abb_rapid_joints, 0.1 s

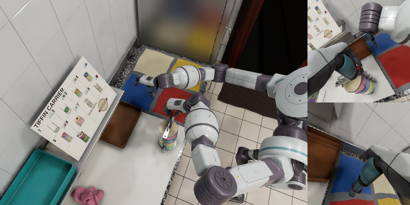R joints 87 19 -52 88 18 -94 60, 900 -54 157, 13 -4 -99, 95 -29 13, 119, tips 21 -14 152, 30 130 154, 6 130 155. L joints -24 138 57 127 70 -65 91, 649 99 276, 2 -1 -100, -100 -4 -2, 5, tips 22 -44 153, 30 -70 154, 5 -70 154. Torso joints 448. Base. Camera 496 763 1519, 20 -47 -86, -92 -39 0
T_ROB_R: MoveAbsJ [87.4,19.3,-52.2,88.2,17.8,-93.6,60.2], vmax, fine, tool0;
T_ROB_R: g_MoveTo 119.0;
T_ROB_R: Set_thumb [21.4,-13.6,151.9];
T_ROB_R: Set_index [29.9,129.6,153.6];
T_ROB_R: Set_middle [5.8,130.3,154.5];
T_ROB_L: MoveAbsJ [-24.0,137.9,56.9,127.0,70.2,-64.9,91.3], vmax, fine, tool0;
T_ROB_L: g_MoveTo 5.4;
T_ROB_L: Set_thumb [22.1,-44.3,152.5];
T_ROB_L: Set_index [30.2,-70.2,153.6];
T_ROB_L: Set_middle [5.4,-70.0,153.8];
Set_torso [448.1];
Set_base [0.0,0.0,0.0];

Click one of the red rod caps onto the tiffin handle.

T_ROB_R: MoveAbsJ [87.5,19.3,-52.2,88.1,17.8,-93.6,60.2], vmax, fine, tool0;
T_ROB_R: Set_thumb [21.2,-13.5,151.9];
T_ROB_R: Set_index [30.0,129.5,153.6];
T_ROB_R: Set_middle [5.7,130.2,154.5];
T_ROB_L: MoveAbsJ [-24.2,138.0,56.7,127.0,70.0,-64.8,91.5], vmax, fine, tool0;
T_ROB_L: g_MoveTo 0.0;
T_ROB_L: Set_thumb [25.1,-69.3,142.5];
T_ROB_L: Set_index [29.2,-54.2,146.6];
T_ROB_L: Set_middle [6.4,-60.0,148.8];
Set_base [0.1,-0.1,0.0];
